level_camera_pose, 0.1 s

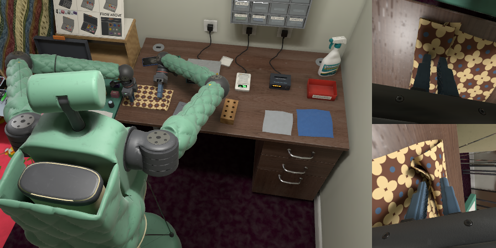R -221 1474 1275, -15 59 -80, -10 -81 -58, 20. L -378 1475 1259, 0 100 0, 18 0 98, 12. Base. Camera 1673, -4 81 59, 100 5 0
R445869569485559420490419442020 L406869565500600500518500598012 B500500500

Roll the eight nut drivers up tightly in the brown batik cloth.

R445867568486565425488424436012
